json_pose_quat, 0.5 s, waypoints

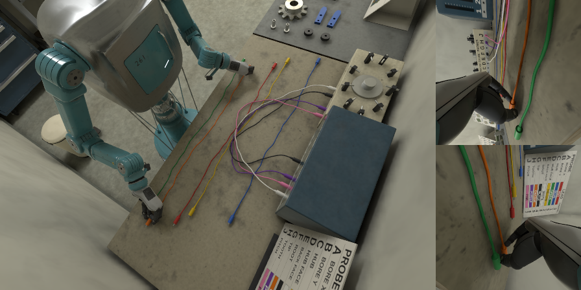R 407 -496 12, 3 -71 -70, 100 0 5, 10, tips 13 29 124, 15 65 126, 7 43 74. L 403 265 12, 3 71 -71, -100 0 -4, 9, tips 13 -30 124, 15 -65 125, 7 -44 74. Base. Camera 742 -355 821, -30 26 -92, 85 51 -13
{"right": {"position": [0.407, -0.496, 0.012], "rotation": [0.287, 0.659, 0.647, -0.256], "gripper": 0.010, "thumb": [0.013, 0.029, 0.124], "index": [0.015, 0.065, 0.126], "middle": [0.007, 0.043, 0.074]}, "left": {"position": [0.403, 0.265, 0.012], "rotation": [0.285, -0.659, 0.647, 0.257], "gripper": 0.009, "thumb": [0.013, -0.030, 0.124], "index": [0.015, -0.065, 0.125], "middle": [0.007, -0.044, 0.074]}, "base": [0.000, 0.000, 0.000]}

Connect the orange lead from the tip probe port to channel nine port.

{"right": {"position": [0.407, -0.497, 0.011], "rotation": [0.286, 0.659, 0.647, -0.256], "gripper": 0.000, "thumb": [0.015, 0.035, 0.124], "index": [0.017, 0.054, 0.126]}, "left": {"position": [0.403, 0.266, 0.010], "rotation": [0.283, -0.659, 0.648, 0.257], "gripper": 0.000, "thumb": [0.015, -0.038, 0.124], "index": [0.016, -0.056, 0.126], "middle": [0.007, -0.043, 0.074]}}
